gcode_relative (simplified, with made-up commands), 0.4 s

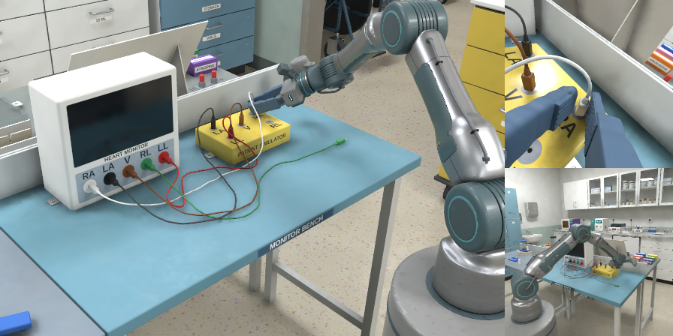R 806 79 74, 55 67 -50, 79 -62 5, 17. Base. Camera -603 820 805, 76 -40 -50, -45 -89 3

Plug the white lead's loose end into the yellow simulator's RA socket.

G91 G1 X-18.2 Y-24.4 Z16.2 A-3.8 B0.5 C1.5 S16.9
